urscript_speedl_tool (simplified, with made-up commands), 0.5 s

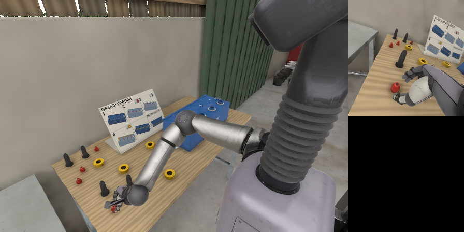R -240 660 417, -42 89 -15, -33 0 94, 39, tips 13 14 105, 20 65 106, 5 65 105, -8 34 55. Base. Camera 713, 0 50 86, 100 0 0

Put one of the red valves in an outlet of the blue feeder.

speedl(in_tool([0.000, 0.021, 0.040, 0.00, 0.00, 0.00]), a=5)
rq_move(180)
set_thumb([0.000, 0.017, 0.000])
set_index([0.000, -0.018, 0.000])
set_middle([0.000, -0.015, 0.000])
set_ring([0.000, 0.000, 0.000])
set_base([0.000, 0.000, 0.000])
